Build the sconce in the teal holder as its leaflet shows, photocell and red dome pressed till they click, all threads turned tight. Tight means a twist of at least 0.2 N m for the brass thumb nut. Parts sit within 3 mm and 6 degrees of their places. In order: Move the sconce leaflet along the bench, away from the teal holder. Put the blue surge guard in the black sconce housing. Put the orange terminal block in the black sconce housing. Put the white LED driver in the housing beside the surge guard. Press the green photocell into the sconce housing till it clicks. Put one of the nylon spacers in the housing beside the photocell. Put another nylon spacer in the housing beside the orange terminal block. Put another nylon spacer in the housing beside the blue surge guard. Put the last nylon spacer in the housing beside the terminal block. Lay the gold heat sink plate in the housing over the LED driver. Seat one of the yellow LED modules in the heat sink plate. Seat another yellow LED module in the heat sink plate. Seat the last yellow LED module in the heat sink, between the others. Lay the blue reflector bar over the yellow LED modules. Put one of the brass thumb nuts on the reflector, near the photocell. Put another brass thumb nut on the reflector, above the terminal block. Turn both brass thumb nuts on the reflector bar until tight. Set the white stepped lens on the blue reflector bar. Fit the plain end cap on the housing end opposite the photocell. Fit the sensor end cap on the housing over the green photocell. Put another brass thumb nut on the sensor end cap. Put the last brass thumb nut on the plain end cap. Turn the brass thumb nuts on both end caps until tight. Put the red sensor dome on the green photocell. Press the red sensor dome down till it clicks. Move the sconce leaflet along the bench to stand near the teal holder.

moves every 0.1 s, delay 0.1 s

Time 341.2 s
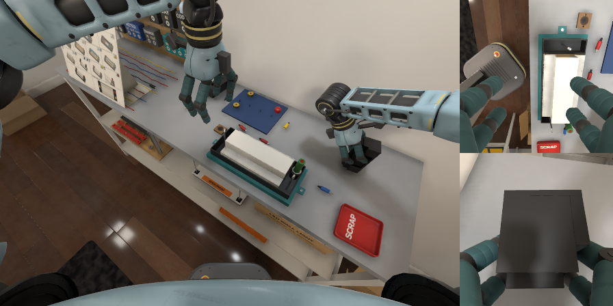C555 R599627330560575473459500409033t519476630i519525631m481525630r481476630e599551285 L488574328501600500558499582066t519541631i519459631m481459631r481541631e420531293 E500555

hold
R499499500500500500500
hold
hold
R499499498
R499501498
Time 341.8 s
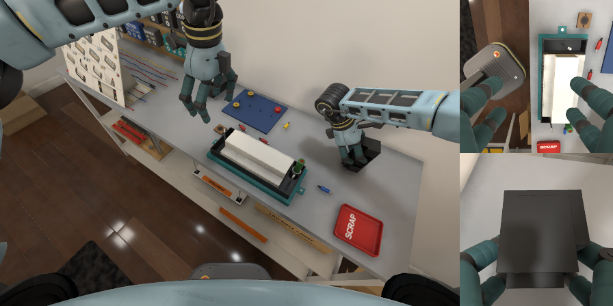C555 R599628330561575473459500409033t519476630i519525631m481525630r481476630e599552285 L488574328501600500558499582066t519541631i519459631m481459631r481541631e420531293 E500555

R499503499
R499504499
R499503499
hold
R500499499
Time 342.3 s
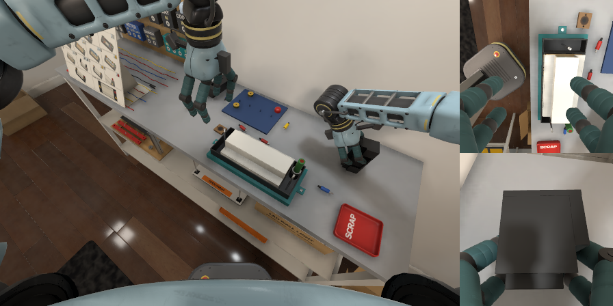C555 R599629330561575473459500409033t519476630i519525630m481525630r481476630e599552286 L488574328501600500558499582066t519541631i519459631m481459631r481541631e420531294 E500555

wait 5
Rt500509498i500486496m500487497r500513497
Rt500502499i500497499m500497499r500503499
Rt500498500i500502500m500502500r500498500
Rt500497500i500503500m500503500r500497500
Rt500494500i500506500m500506500r500493500
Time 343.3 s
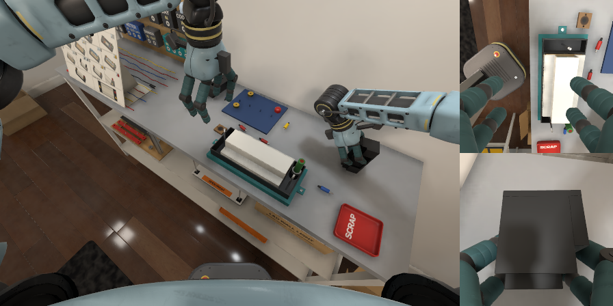C555 R599629330561575473459500409037t519474630i519527631m481527631r481474631e599552285 L488574328501600500558499582066t519541631i519459631m481459631r481541631e420531293 E500555

Rt500482500i500517500m500517500r500483500
Rt500485500i500515500m500515500r500485500
Rt500490500i500510500m500510500
hold
hold
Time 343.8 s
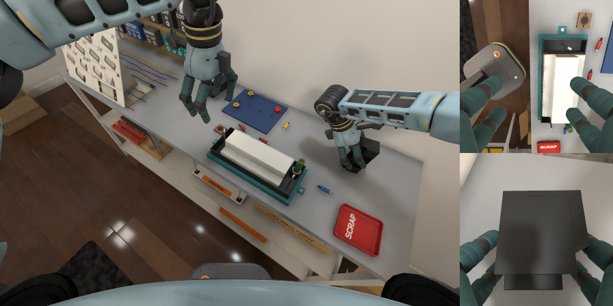C555 R599629330561575473459500409069t519457631i519542631m481542631r481458631e599552285 L488574328501600500558499582066t519541631i519459631m481459631r481541631e420531293 E500555

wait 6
R496492498501500501500
R494484498502500504500
R493475498505500512500
R495470497509500520500
R500472496513500528500
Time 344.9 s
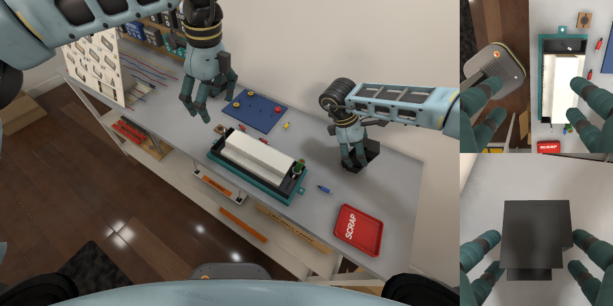C555 R597624330555580476459500409069t519457631i519542631m481542631r481457631e602550283 L488574328501600500558499582066t519541631i519459631m481459631r481541631e420531293 E500555

R505477495515500533500
R508483495515500535500
R509488495516500536500
R509492495516501536500
R510496495516501536500
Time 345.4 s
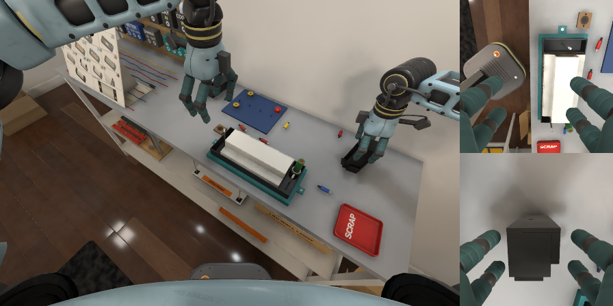C555 R598616329510599496459500409069t519457631i519542631m481542631r481457631e617548263 L488574328501600500558499582066t519541631i519459631m481459631r481541631e420531294 E500555

R510500495516500536500
R509503495517500536500
R509506495517500536500
R508508495517501536500
R508512496517501536500
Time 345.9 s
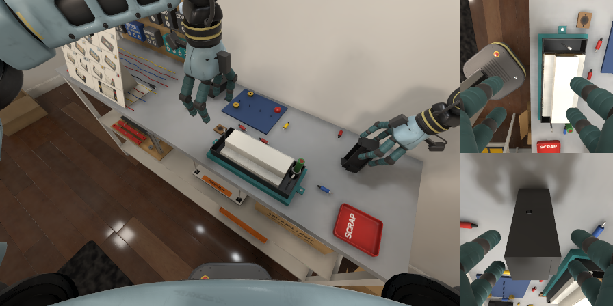C555 R601617328459589518459500409069t519457631i519542631m481542631r481457631e624554244 L488574329501600500558499582066t519541631i519459631m481459631r481541631e419531294 E500555

R506515497517501536500
R504521500516501535500
R501525503515501533500
R497525505512502524500
R494521506508502514500
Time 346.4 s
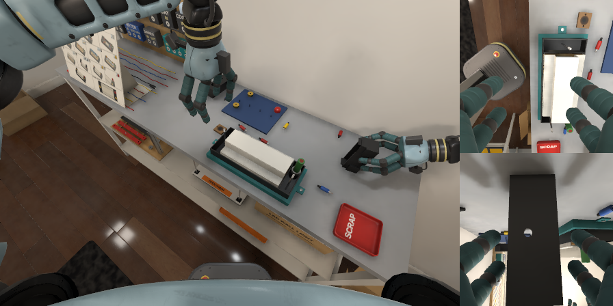C555 R601624328422552534460499408069t519457631i519542631m481542631r481457631e624557244 L487574329501600500558499582066t519541631i519459631m481459631r481541631e419531294 E500555

R494513504
hold
hold
hold
hold
hold
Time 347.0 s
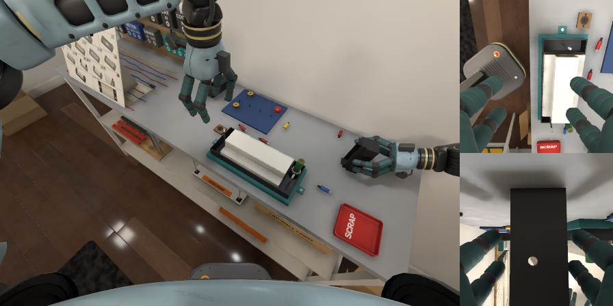C555 R600628330418544537458500409070t519457631i519542631m481542631r481457631e622561250 L487574329501600500558499582066t519541631i519459631m481459631r481541631e419531294 E500555

hold
R498499500t500513500i500488500m500488500r500513500
hold
R498499500t500512500i500488500m500488500r500512500
Rt500512500i500488500m500488500r500512500
Rt500511500i500488500m500488500r500511500
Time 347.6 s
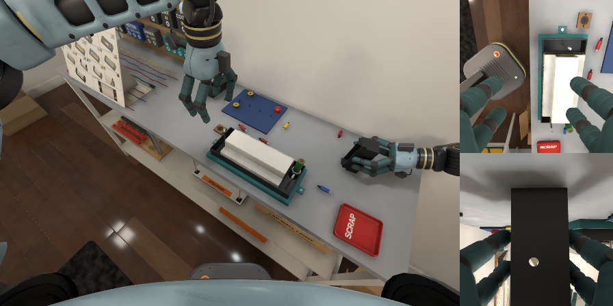C555 R600628330418544537458500409047t519469631i519532631m481532631r481469631e622561250 L487574329501600500558499582066t519541631i519459631m481459631r481541631e419531294 E500555

Rt500503499i500495499m500495499r500505499
Rt500505498i500490497m500490497r500509497
Rt500510496i500483494m500483494r500516494
Rt500511496i500482494m500482494r500517494
Rt500511497r500517495
R495495501498499496500i500483495
R489489504495497488500
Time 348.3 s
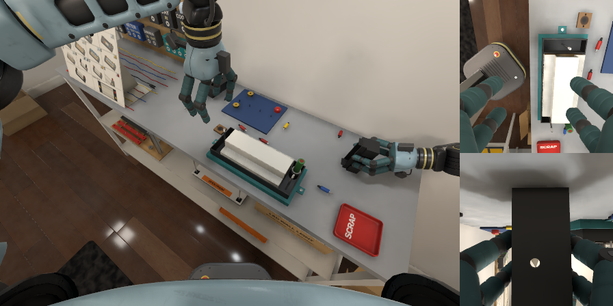C555 R600628330418544537458500409033t519476630i519525630m481525631r481476630e622561250 L487574328501600500558499582066t519541631i519459631m481459631r481541631e419531294 E500555

R482485509492494479500e502484499
R478484512490490472500e500482508
R475487515489487468500e495482521
R474491517490485466500e489482532
R474496517492483465500
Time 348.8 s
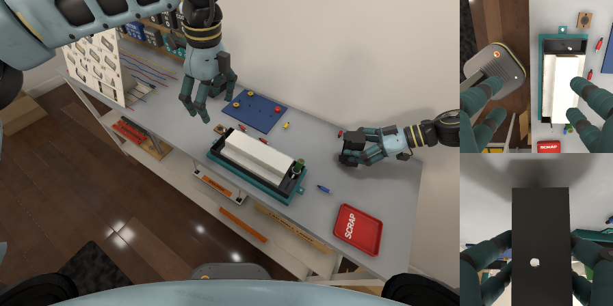C555 R592624334435573521470500405033t519476630i519525630m481525631r481476630e622555251 L487574329501600500558500582066t519541631i519459631m481459631r481541631e419531294 E500555

R473499516494480466500
R473501515496478467500
R472502515498476468500e472487546
R473504515500475469500
R473506514502474470500
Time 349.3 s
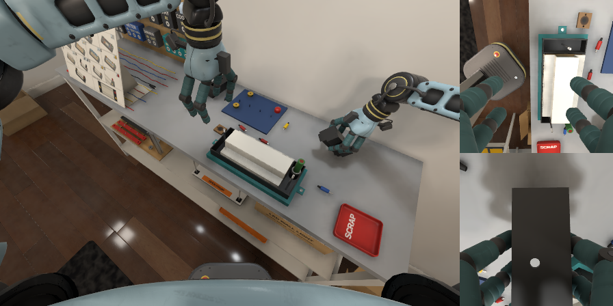C555 R582625341474597501500501400033t519476630i519525630m481525631r481476630e615548268 L488574328501600500558500582066t519541631i519459631m481459631r481541631e420531294 E500555

R473507513504473471500
R472508513507471473500e471497530
R472509512509470475500e474501525
R473510512510469477500e475501522
R473511511511468480500e479504518
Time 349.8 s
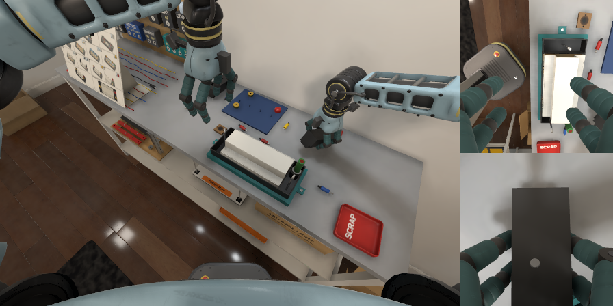C555 R572629348513599507541501409033t519476630i519525630m481525631r481476630e603545282 L488574328501600500558499582066t519541631i519459631m481459631r481541631e420531293 E500555

R473512511511467483500e483507514
R475514510511467486500e488509510
R479515509510470489500
R484512506507478493500
R490508502504487497500
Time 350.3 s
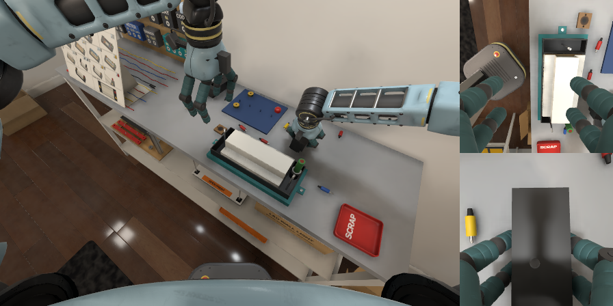C555 R563634354526591532577500436033t519476630i519525630m481525631r481476630e596547287 L488574328501600500558499582066t519541631i519459631m481459631r481541631e420531293 E500555

hold
hold
hold
hold
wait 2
R500499499
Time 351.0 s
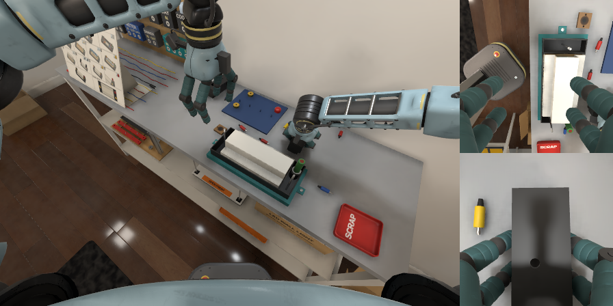C555 R561636354525590536582501442033t519476630i519525630m481525631r481476630e595548288 L488574328501600500558499582066t519541631i519459631m481459631r481541631e420531293 E500555

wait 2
R500500499
R500502499e498506502
R500503499e501509500
R500504498e500511501
Re501508500
hold
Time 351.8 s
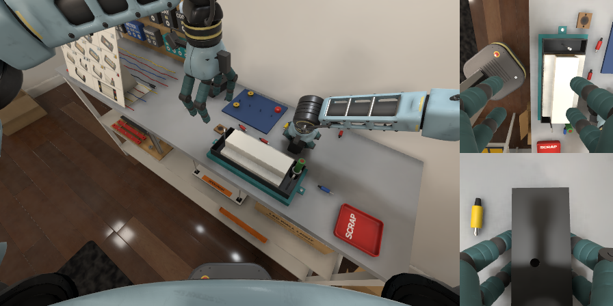C555 R562636354525590536582500442033t519476630i519525630m481525630r481476630e596549288 L488574328501600500558499582066t519541631i519459631m481459631r481541631e420531293 E500555

R499499499
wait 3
R500499499
hold
Rt500505499i500491498m500491498r500508498
Rt500501500i500501500m500501500r500501500
Rt500498500i500502500m500502500r500498500
Rt500496500i500504500m500504500r500496500
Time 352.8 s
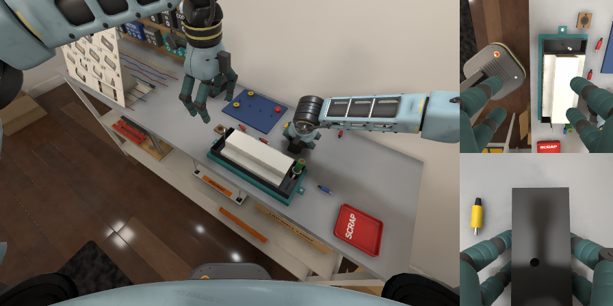C555 R562637354525590536582501443036t519475630i519526631m481526631r481475631e596550287 L488574328501600500558499582066t519541631i519459631m481459631r481541631e420531294 E500555

Rt500489500i500510500m500510500r500489500
Rt500483500i500517500m500517500r500482500
Rm500514500r500485500
Rt500492500i500509500m500509500r500491500
hold
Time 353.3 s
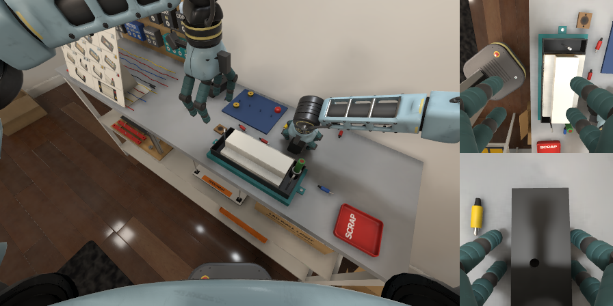C555 R562637354525590536582501442068t519457630i519542631m481542631r481458631e596550287 L488574328501600500558499582066t519541631i519459631m481459631r481541631e420531293 E500555

hold
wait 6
R500492499499500500500
R501483499498500501500
R502474500496500502500
R503469500493500504500
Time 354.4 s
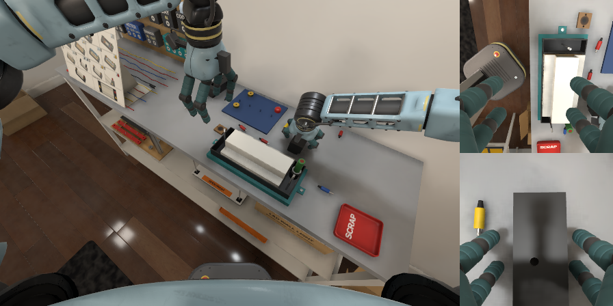C555 R562634354524590535582500442072t519456630i519544631m481544631r481456631e597549287 L488574328501600500558499582066t519541631i519459631m481459631r481541631e420531293 E500555

R504470502489500507500
R505473504485500510500
R505477506483500512500
R504480507482500512500
R504481507483500512500
